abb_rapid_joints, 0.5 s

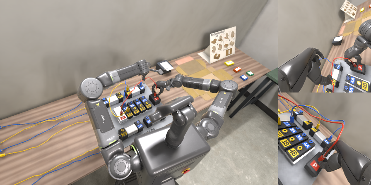R joints 105 63 -118 106 90 -30 16, 497 -237 900, -3 18 -98, 87 48 7, 23, tips 16 27 125, 24 65 126, 6 65 126, -10 42 57, -22 41 52. L joints 122 10 -103 89 82 -50 55, 513 -126 1116, 15 -11 -98, -80 58 -19, 44, tips 15 -6 120, 15 -87 121, 6 -44 74, -10 -41 66, -21 -39 59. Torso joints 275. Base. Camera -171 291 1863, 56 -32 -76, -39 -92 10
T_ROB_R: MoveAbsJ [104.8,63.3,-117.8,105.9,89.6,-30.1,15.7], vmax, fine, tool0;
T_ROB_R: g_MoveTo 23.5;
T_ROB_R: Set_thumb [16.2,27.0,124.7];
T_ROB_R: Set_index [23.9,65.5,125.8];
T_ROB_R: Set_middle [5.9,65.4,125.6];
T_ROB_R: Set_ring [-10.2,42.3,57.3];
T_ROB_R: Set_little [-22.0,40.7,51.9];
T_ROB_L: MoveAbsJ [122.5,9.6,-102.5,89.4,81.5,-49.8,55.1], vmax, fine, tool0;
T_ROB_L: g_MoveTo 44.2;
T_ROB_L: Set_thumb [15.2,-6.4,120.4];
T_ROB_L: Set_index [14.9,-87.4,121.1];
T_ROB_L: Set_middle [6.5,-44.0,74.0];
T_ROB_L: Set_ring [-9.6,-40.6,65.6];
T_ROB_L: Set_little [-21.1,-38.9,59.2];
Set_torso [275.1];
Set_base [0.0,0.0,0.0];

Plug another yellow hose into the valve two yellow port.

T_ROB_R: MoveAbsJ [113.0,71.5,-113.1,109.2,99.0,-42.5,8.0], vmax, fine, tool0;
T_ROB_R: g_MoveTo 28.2;
T_ROB_R: Set_thumb [14.6,25.7,124.7];
T_ROB_R: Set_index [23.8,68.8,125.9];
T_ROB_R: Set_middle [5.9,68.3,125.6];
T_ROB_R: Set_ring [-10.1,40.2,65.3];
T_ROB_R: Set_little [-21.5,39.6,57.8];
T_ROB_L: MoveAbsJ [128.5,24.6,-102.7,99.1,87.1,-58.2,56.0], vmax, fine, tool0;
T_ROB_L: g_MoveTo 44.6;
T_ROB_L: Set_thumb [14.8,-5.9,120.3];
T_ROB_L: Set_index [15.2,-87.4,120.8];
T_ROB_L: Set_middle [6.5,-44.0,74.2];
T_ROB_L: Set_ring [-9.6,-40.2,65.2];
T_ROB_L: Set_little [-20.9,-38.9,59.2];
Set_torso [276.4];
Set_base [0.1,-0.1,0.0];
